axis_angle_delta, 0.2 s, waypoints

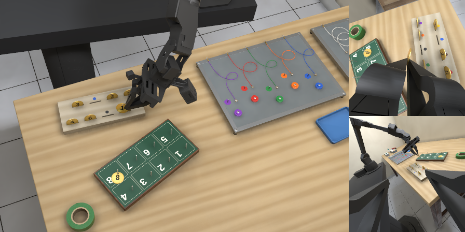R 311 -180 187, 28 94 -20, 95 -30 -10, 66. L 491 153 91, 13 -60 -79, -92 22 -32, 1. Camera 1064 86 960, -51 16 -84, 23 97 5

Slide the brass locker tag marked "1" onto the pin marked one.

right position: 0.0 0.0 0.0; rotation: -0.81 -0.57 -0.15 0.1
left position: 1.1 1.2 0.3; rotation: -0.33 -0.66 -0.68 8.0; gripper: 0.0
